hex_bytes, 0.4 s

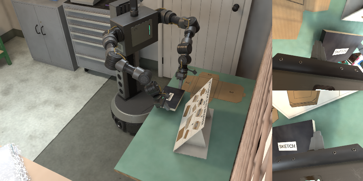R 133 1246 1272, 49 87 -3, -35 17 -92, 0. L 239 1249 1478, -17 92 -37, -39 -40 -83, 0. Base. Camera 2062, -4 65 76, 100 6 0

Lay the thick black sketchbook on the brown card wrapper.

800800800800800800FFF800800800800800800FFF800800896
